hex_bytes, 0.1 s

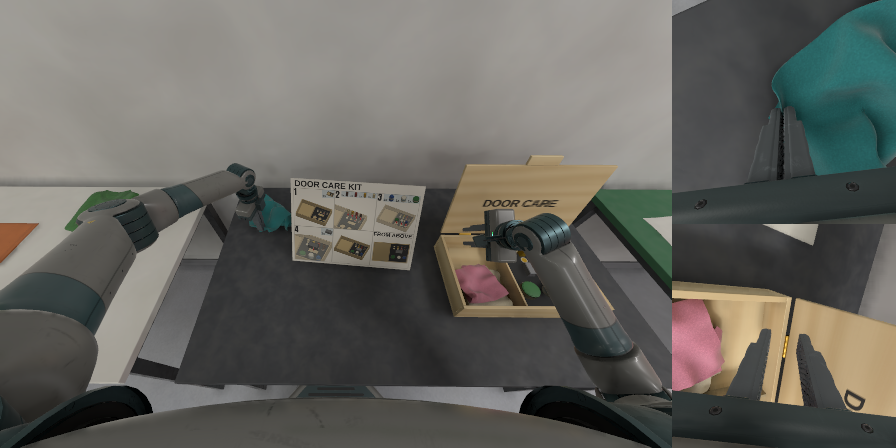R 408 604 422, 0 83 56, 0 -56 83, 30. L -298 757 576, 0 100 0, 22 0 98, 3. Base. Head 0 52. Camera 770, 0 79 61, 100 0 0

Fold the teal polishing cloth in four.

800802805800800800C308057F37C77FF7F17F3F88800800800800800
